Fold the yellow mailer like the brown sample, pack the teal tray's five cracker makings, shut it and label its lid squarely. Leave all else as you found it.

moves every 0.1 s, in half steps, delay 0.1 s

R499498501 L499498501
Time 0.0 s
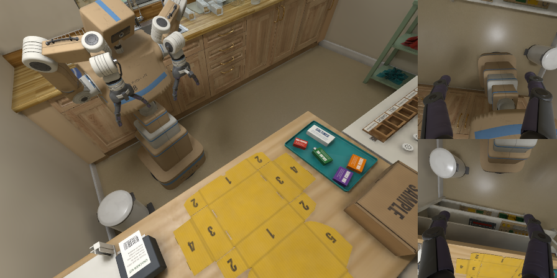C554 R403640384500600500572500569126t500426646i500574647e347571394 L456650429500600500428500431126t500575646i500426647e453577486

R497494503 L497494503
R497482503e511494491 L497482503e497486497
R497466503e513484485 L497466503e497470497
R497454503e515472489 L499454501e494460497
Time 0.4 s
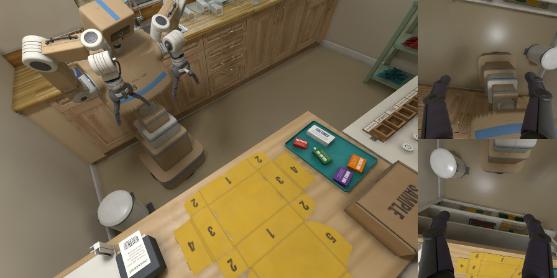C554 R403637384500600500572500569126t500426646i500574647e347571394 L456647429500600500428500431126t500575646i500426647e452575486

R497448503e514466502 L500448503e490458496
R500448503e512462508 L500448503e490458496
R500454503e507462507 L497452503e493460496
R499458501e506462503 L497458503e496462496
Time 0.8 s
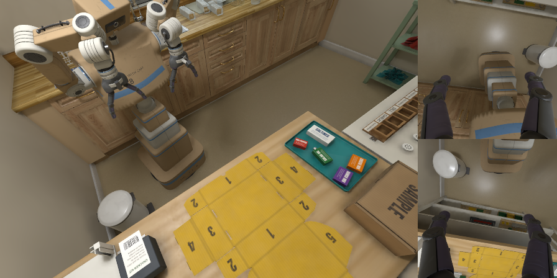C554 R403627384500600500572500569126t500426646i500574647e349563394 L456636429500600500428500431126t500575646i500426647e450566487

R499456501e506460503 L499456501e497460497
R499456501e504460501 L499456501e497460497
R497456503e504458501 L499454501e497458497
R497456503e506460503 L499456501e496460496
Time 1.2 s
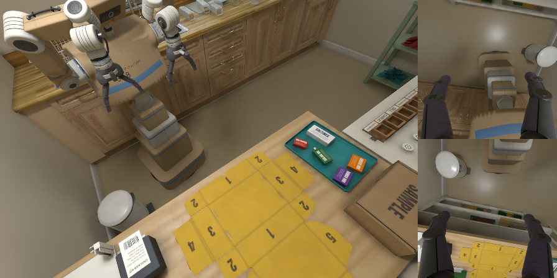C554 R403617384500600500572500569126t500426646i500574647e349554394 L456627429500600500428500431126t500575646i500426647e450556487

R499460501e504464501 L499462501e498464496
R499470501e502468491 L500472503e505466497
Re502482491 L499486504e505480497
hold
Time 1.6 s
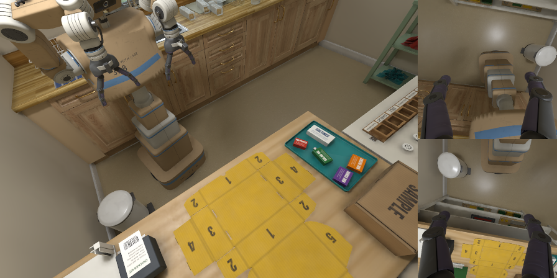C554 R403610384500600500572500569126t500426646i500574647e349544393 L456620429500600500428500431126t500575646i500426647e450546487

R497498503
L499494501
hold
hold
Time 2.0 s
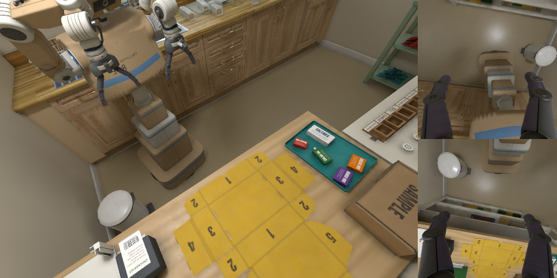C554 R403610384500600500572500569126t500426646i500574647e349544393 L456620428500600500428500431126t500575646i500426647e450546487

B502500500
B505501499
B510502497
B515503496
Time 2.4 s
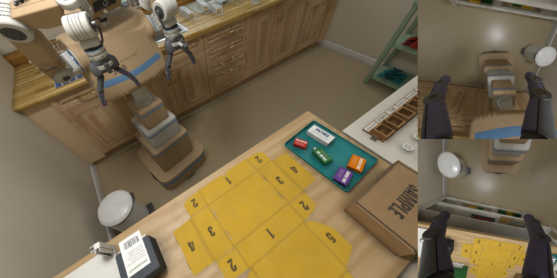C554 R404610382500600500572500569126t500426646i500574647e351544392 L457619427500600500428500431126t500575646i500426647e452547485

B519504495
B523504493
B527504492
B531505492
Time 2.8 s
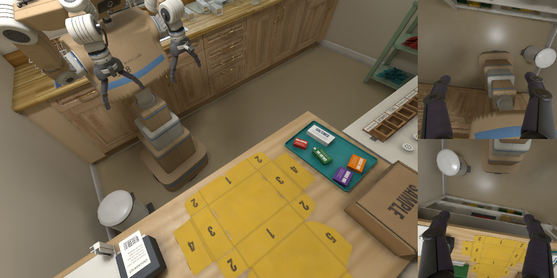C554 R410610377500600500573500568126t500426646i500574647e355544388 L464620420500600500427500432126t500575646i500426647e457547480

B534507491
B537507490
L499498504 B540507489
B542507489
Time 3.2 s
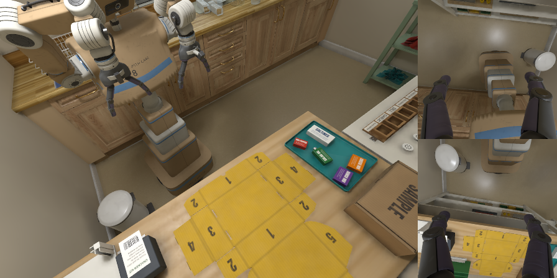C554 R420610366500600500575500566126t500426646i500574647e364544380 L474620409500600500425500434126t500575646i500426647e469547468

B544508489
B543508489
B545508488
B546508487
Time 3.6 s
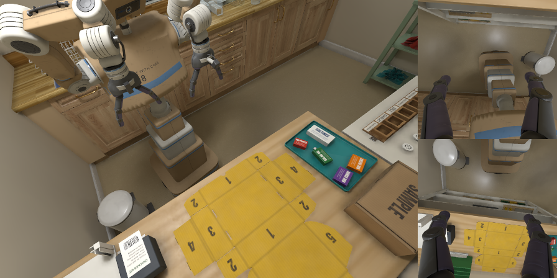C554 R433610351500600500578500563126t500426646i500574647e379544366 L489620392500600500422500437126t500575646i500426647e488546450

B546508487
B543507488
B543508489
B542508489
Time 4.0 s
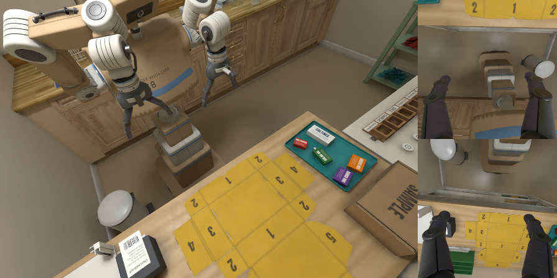C554 R442610339500600500580500560126t500426646i500574647e388544357 L500620377500600500420500440126t500575646i500426647e499546437

B539507490
B538506490
B533506491
B530506492
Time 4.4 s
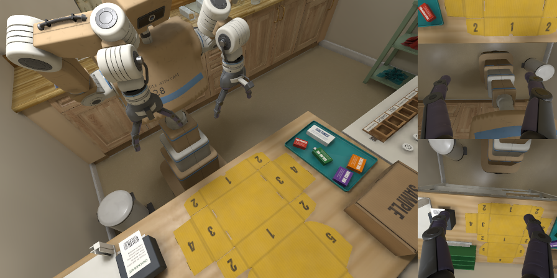C554 R452610326500600500582500558126t500426646i500574647e398544345 L511620362500600500418500442126t500575646i500426647e512546423

B527505492
B523504494
B519503495
B515502496
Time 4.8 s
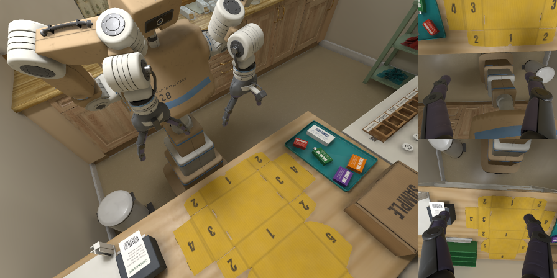C554 R458610318500600500583500556126t500426646i500574647e405544338 L517620353500600500417500444126t500575646i500426647e520546412

B510502497
B506501499
hold
hold
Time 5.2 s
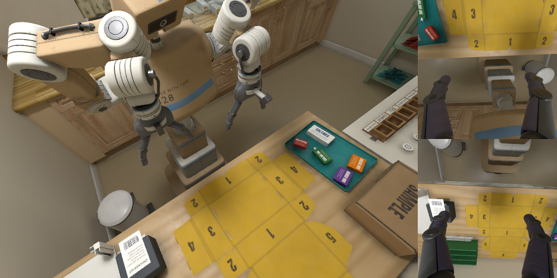C554 R460610315500600500583500555126t500426646i500574647e408544334 L520620349500600500417500445126t500575646i500426647e524546408

hold
hold
hold
R506516484496500496500t500510500i500490500e495506488 L515514489494500497500t500489500i500511500
